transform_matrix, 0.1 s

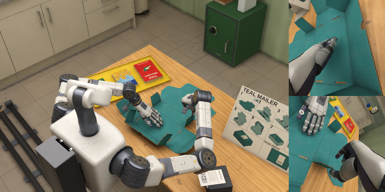R 645 -21 128, 19 0 -98, 16 99 3, 22, tips 15 21 124, 15 73 125, 6 43 74, -10 40 66, -21 39 60. L 500 194 8, -4 18 -98, -40 90 18, 31, tips 55 -104 74, 27 -145 95, 4 -154 101, -17 -145 97, -40 -123 85. Base. Camera -428 -854 1500, 49 54 -68, 70 -71 -6
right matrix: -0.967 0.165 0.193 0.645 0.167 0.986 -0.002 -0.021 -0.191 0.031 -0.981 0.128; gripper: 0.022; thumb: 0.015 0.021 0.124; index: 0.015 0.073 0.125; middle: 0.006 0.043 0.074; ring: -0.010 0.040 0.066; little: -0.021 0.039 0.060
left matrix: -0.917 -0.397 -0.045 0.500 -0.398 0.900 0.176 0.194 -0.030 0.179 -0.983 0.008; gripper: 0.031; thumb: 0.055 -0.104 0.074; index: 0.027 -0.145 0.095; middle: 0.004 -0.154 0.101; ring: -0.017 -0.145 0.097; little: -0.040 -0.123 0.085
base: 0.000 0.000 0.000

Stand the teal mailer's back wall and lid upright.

right matrix: -0.961 0.163 0.224 0.662 0.167 0.986 -0.002 -0.021 -0.221 0.035 -0.975 0.111; thumb: 0.014 0.021 0.124; index: 0.015 0.073 0.126; ring: -0.010 0.041 0.065; little: -0.022 0.039 0.059
left matrix: -0.920 -0.379 -0.101 0.495 -0.392 0.884 0.253 0.201 -0.006 0.272 -0.962 -0.006; gripper: 0.016; thumb: 0.056 -0.104 0.074; index: 0.027 -0.146 0.094; middle: 0.009 -0.125 0.124; little: -0.040 -0.123 0.086
